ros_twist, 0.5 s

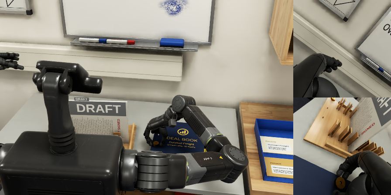R 471 -211 929, -1 -1 -100, 22 98 -1, 29, tips 15 25 124, 24 68 125, 7 70 125, -9 40 63, -22 40 57. L 527 340 1252, 50 -81 -30, -85 -52 -1, 96, tips 15 12 123, 21 -106 124, 4 -106 125, -13 -107 122, -28 -104 102. Base. Camera -687 -277 1823, 86 8 -50, 9 -100 -1

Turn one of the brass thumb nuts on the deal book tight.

right_twist: {linear: {x: 0.002, y: 0.001, z: 0.001}, angular: {x: 0.01, y: 0.00, z: 0.70}}
right_gripper: {position: 0.015}
right_thumb: {thumb_x: 0.002, thumb_y: 0.016, thumb_z: -0.004}
right_index: {index_x: -0.001, index_y: -0.008, index_z: -0.001}
right_middle: {middle_x: 0.000, middle_y: -0.011, middle_z: -0.003}
right_ring: {ring_x: -0.001, ring_y: 0.000, ring_z: -0.001}
right_little: {little_x: 0.001, little_y: -0.001, little_z: -0.002}
left_twist: {linear: {x: 0.002, y: 0.002, z: -0.001}, angular: {x: 0.00, y: 0.00, z: 0.00}}
left_gripper: {position: 0.096}
left_thumb: {thumb_x: 0.000, thumb_y: 0.000, thumb_z: 0.000}
left_index: {index_x: 0.000, index_y: 0.000, index_z: 0.000}
left_middle: {middle_x: 0.000, middle_y: 0.000, middle_z: 0.000}
left_ring: {ring_x: 0.000, ring_y: 0.000, ring_z: 0.000}
left_little: {little_x: 0.000, little_y: 0.000, little_z: 0.000}
cmd_vel: {linear: {x: 0.000, y: 0.000}, angular: {z: 0.000}}
